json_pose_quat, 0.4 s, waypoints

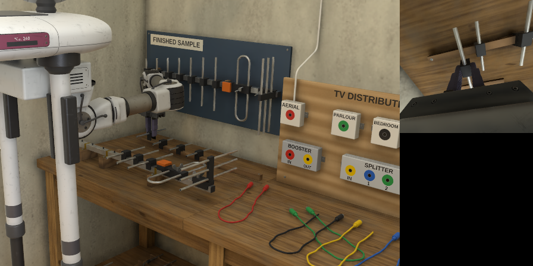R 788 287 72, 1 0 -100, 4 -100 0, 21. Base. Camera -581 -1287 665, 70 66 -27, 69 -72 3
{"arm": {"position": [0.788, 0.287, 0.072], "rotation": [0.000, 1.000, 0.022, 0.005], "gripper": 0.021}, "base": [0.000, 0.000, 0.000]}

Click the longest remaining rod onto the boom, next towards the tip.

{"arm": {"position": [0.636, 0.236, 0.104], "rotation": [0.001, 1.000, 0.023, 0.001], "gripper": 0.000}}
